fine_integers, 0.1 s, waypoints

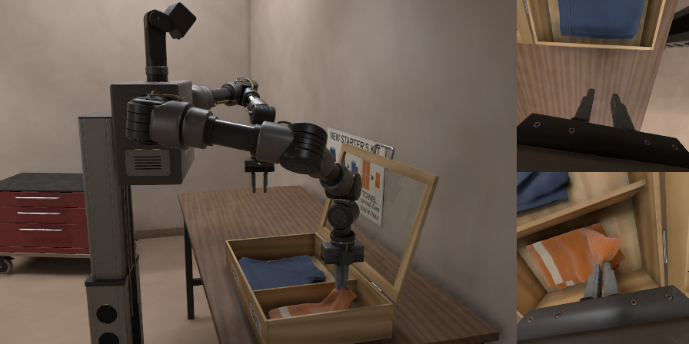R 567 -196 123, 0 0 -100, 99 13 0, 6. L 361 339 264, 0 0 -100, -100 -2 0, 30. Base. Camera 294 -1403 717, 3 98 -22, 100 -4 -1
56745,-19625,12346,-20744,-23548,32,583,36053,33881,26352,22413,-22005,28,3022,0,0,0

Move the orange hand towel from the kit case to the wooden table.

55876,-19841,13529,-20745,-23548,26,736,36051,33881,26350,22317,-22101,55,3022,75,0,-4
